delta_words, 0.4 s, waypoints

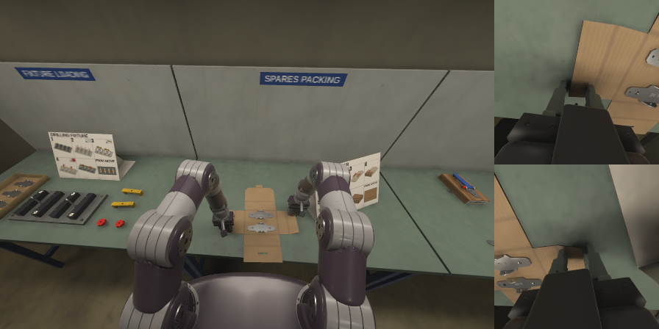R 252 818 464, -9 100 -1, 100 9 0, 40. L -103 819 376, 8 100 -1, 100 -8 1, 39. Base. Camera 1698, 0 70 72, 100 0 0

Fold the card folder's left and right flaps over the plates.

R left 1 down 7 near 1 tipaway 0 L near 1 tipaway 0 B500500500
